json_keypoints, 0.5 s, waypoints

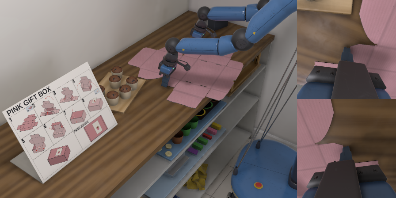R 602 -163 14, 16 -2 -99, -5 -100 1, 0. L 623 238 14, 16 0 -99, -5 -100 -1, 0. Base. Camera 38 1744 1105, 33 -74 -59, -91 -41 0
{"right": {"points": [583.3, -160.8, 132.6, 602.9, -152.8, 14.1, 601.9, -172.8, 14.3]}, "left": {"points": [603.8, 238.1, 132.6, 622.3, 228.4, 14.0, 623.3, 248.4, 14.2]}, "base": [0.0, 0.0, 0.000]}

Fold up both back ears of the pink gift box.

{"right": {"points": [584.4, -146.1, 168.4, 603.9, -137.0, 49.9, 602.9, -157.2, 49.9]}, "left": {"points": [603.2, 223.6, 168.8, 621.5, 212.5, 50.3, 622.5, 232.7, 50.3]}}
